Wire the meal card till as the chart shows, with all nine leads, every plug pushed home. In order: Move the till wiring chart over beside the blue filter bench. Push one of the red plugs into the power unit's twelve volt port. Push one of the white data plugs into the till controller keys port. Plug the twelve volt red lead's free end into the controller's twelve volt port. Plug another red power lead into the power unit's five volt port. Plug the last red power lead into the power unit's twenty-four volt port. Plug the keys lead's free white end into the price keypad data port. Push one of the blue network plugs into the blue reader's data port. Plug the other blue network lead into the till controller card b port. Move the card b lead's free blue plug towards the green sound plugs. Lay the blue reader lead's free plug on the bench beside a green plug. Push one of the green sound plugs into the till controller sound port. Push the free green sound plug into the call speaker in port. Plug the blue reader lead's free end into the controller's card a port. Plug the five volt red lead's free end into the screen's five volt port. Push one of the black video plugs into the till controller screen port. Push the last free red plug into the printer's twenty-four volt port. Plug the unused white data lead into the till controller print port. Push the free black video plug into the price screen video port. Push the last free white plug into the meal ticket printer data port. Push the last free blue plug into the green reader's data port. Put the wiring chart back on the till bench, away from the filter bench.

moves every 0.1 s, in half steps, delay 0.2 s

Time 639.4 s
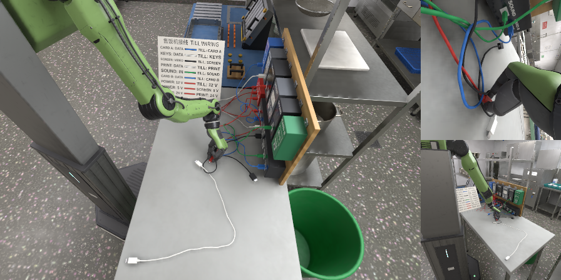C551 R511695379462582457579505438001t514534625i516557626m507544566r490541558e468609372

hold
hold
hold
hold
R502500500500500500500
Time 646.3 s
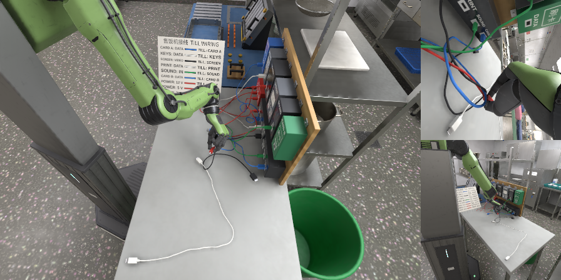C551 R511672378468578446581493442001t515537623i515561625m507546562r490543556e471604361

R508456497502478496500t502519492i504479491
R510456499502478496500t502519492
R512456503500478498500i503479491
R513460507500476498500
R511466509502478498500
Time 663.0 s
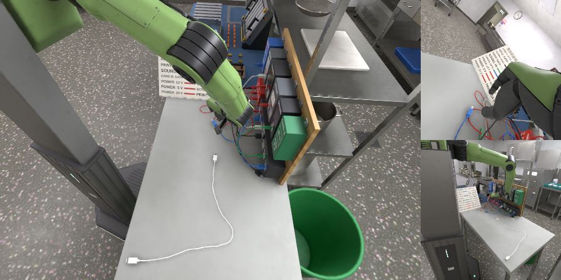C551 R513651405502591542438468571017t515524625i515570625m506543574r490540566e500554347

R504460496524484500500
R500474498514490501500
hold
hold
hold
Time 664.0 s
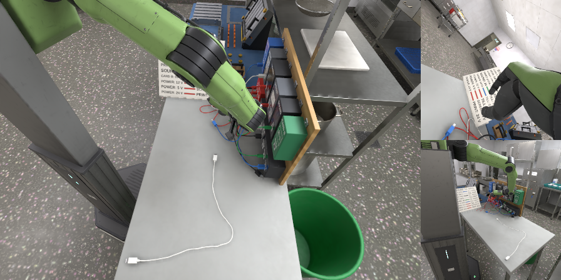C551 R512642404492581558429454554017t515524625i515570625m506543574r490540566e499556345

B448498540
R498498498 B442498545
B438497549
B435497550
B435497550
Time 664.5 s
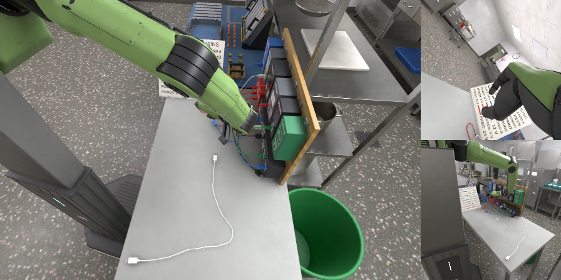C551 R501642397484581556422454543017t515524625i515570625m506543574r490540566e496556339

B437497549
R500500500 B441497546
B446498541
B455498534
B464499528
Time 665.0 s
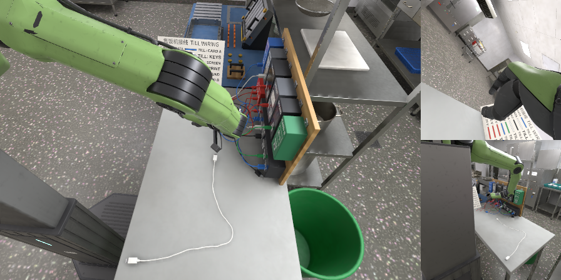C551 R487642386474581552415454528017t515524625i515570625m506543574r490540566e494556328

B475499519
R501500504 B486499510
R501500503
hold
hold
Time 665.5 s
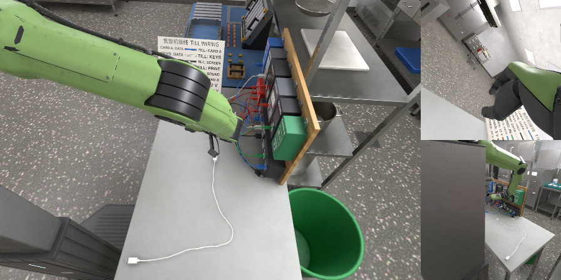C551 R482642380469581550414454521017t515524625i515570625m506543574r490540566e493556322

hold
hold
B500500500
R500506500e500506500
R499518502e500518500
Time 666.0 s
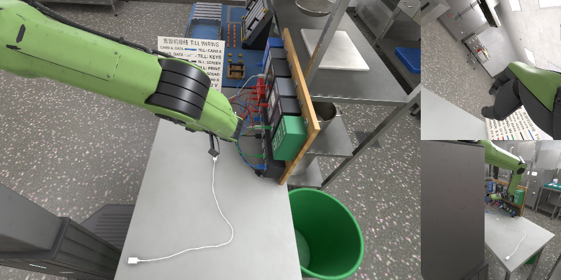C551 R482642380469581550414454521017t515524625i515570625m506543574r490540566e493556322

R499530502e500532500
R500542500e500540500
R500552500e499546497
R500554500e499546497
R500550500e499546497
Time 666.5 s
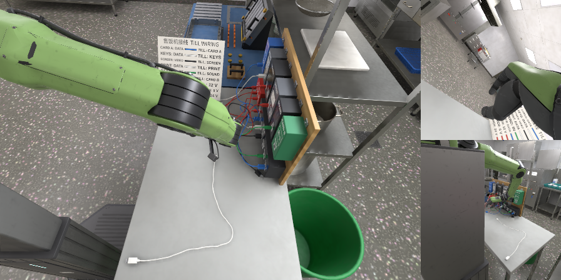C551 R482651380471581550413455522017t515524625i515570625m506543574r490540566e493564322

R501550503e499544497
R501548503e500544500
R501548503e500544500
R502548501e500544500
R502546501e500544500
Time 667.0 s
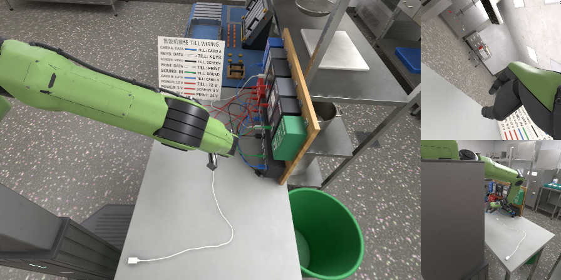C551 R482663380471581551413455522017t515524625i515570625m506543574r490540566e493574322

R499546502e500544500
R499546502e500544500
R501544503e500542500
R502536501e500542504
R500522500e501528503
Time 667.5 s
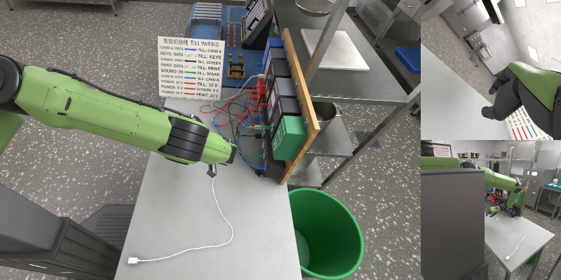C551 R482676380471581550413455522017t515524625i515570625m506543574r490540566e493589322

R500508500e499510502
hold
hold
hold
R503500499
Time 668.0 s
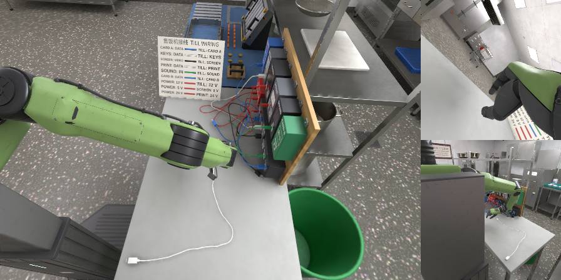C551 R483679380470581550414454521017t515524625i515570625m506543574r490540566e493593322

R524498494504500495500
R545496489510498489500
R555500489512500485500
R559508490510504480500
R560512492508506477500
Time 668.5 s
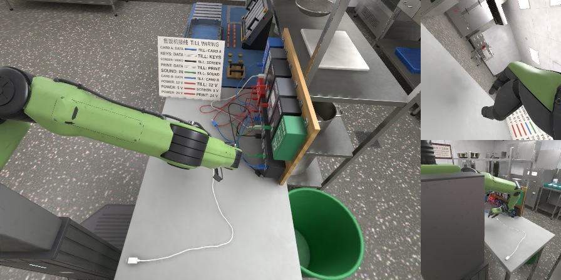C551 R491679379475580555410460519017t515524625i515570625m506543574r490540566e493593322

R560514494509508476500
R561516497508508473500
R558520498504510472500
R548530498502512471500
R535536498502512473500
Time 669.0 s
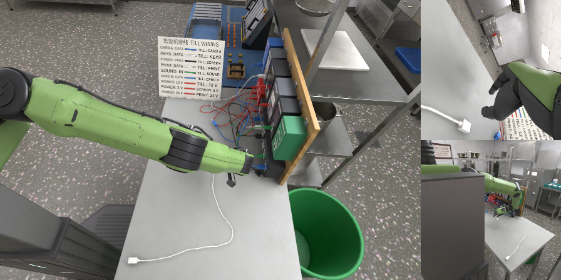C551 R508682377499579561405480523017t515524625i515570625m506543574r490540566e492595321

R518524498500508483500
R506510500
hold
hold
hold
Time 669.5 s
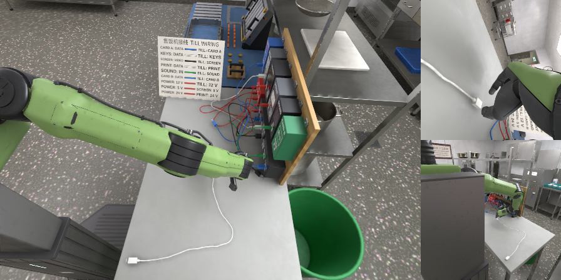C551 R514688377513578561405493529017t515524625i515570625m506543574r490540566e491596319

hold
R498510506496506499500
R497522509495512496500
R497526508498510493500
R498526506503508491500
R499522504506506489500
R499518502505504491500t500505500i500496500
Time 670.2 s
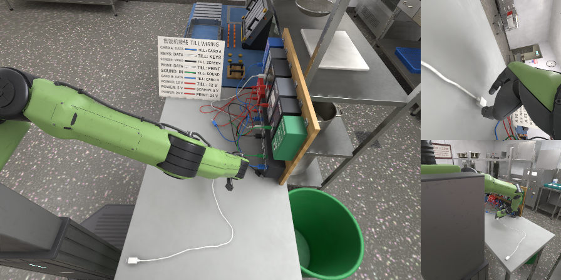C551 R514692378520578559407497536017t515524625i515570625m506543574r490540566e490598318

R499514502505502493500t500506500
R497510501503502497500i500495500
Rt500505500i500495500
Rt500505500i500496500
R502502501t500505500i500495500
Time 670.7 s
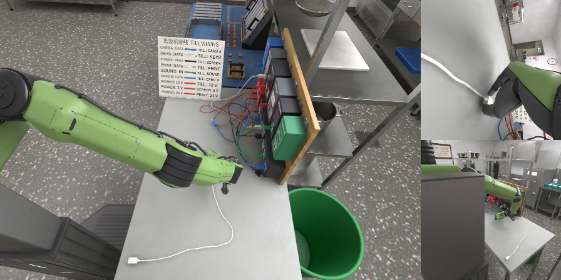C551 R514696379527574561408501539011t515529625i515566625m507543574r490540566e489601315

Rt501505500i501494500
Rt501502499i501497499
Rt501507497i501492497m500500499r500500499
Rt502513495i503485495m500500497r500500497
R501498498497500501500t502521492i504477491
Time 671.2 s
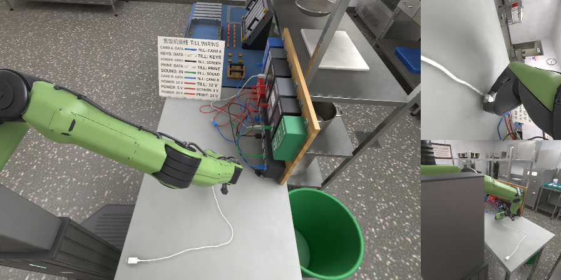C551 R513696379526574562408501539005t515534625i515564626m507543574r490540566e489602316

R501490498494498504500t503524490i505473489m500500497r500500497
R501478498492494510500t502521492i504477491m500500497r500500497
R502466501491492514500t501513496i503486495m500500497
R504458501490492515500t501510497i502489497m500500497r500500497
R502460501492492516500m500500497
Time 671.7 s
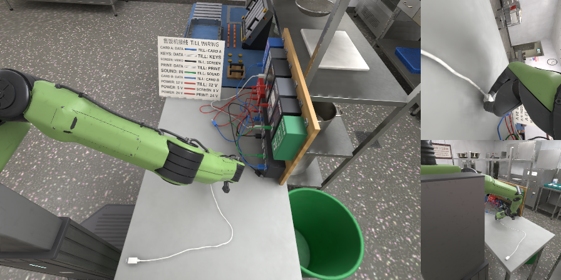C551 R513694379522577560407498537002t515536624i515562625m507544570r490540562e490599317

R500476500m500500497r500501497
R500490500m500500497
R500496500500500500500
Rm500501498r500501499
hold
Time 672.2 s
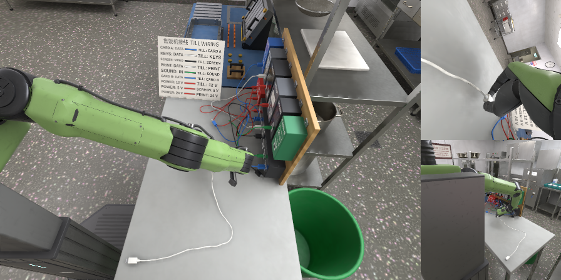C551 R514686379511582556406490532003t515535624i516563625m507544565r490541557e493594322

hold
R500490500e501492503
R500474500e501474503
R497458501e501460503
R497452501e501454503
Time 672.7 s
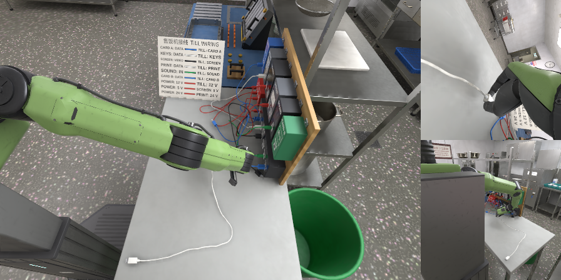C551 R514684379511582556406490532003t515535624i516563625m507545563r490542557e493591322

R498454499e500454500
R498466499e500464500
R498484499e500482500
hold
hold
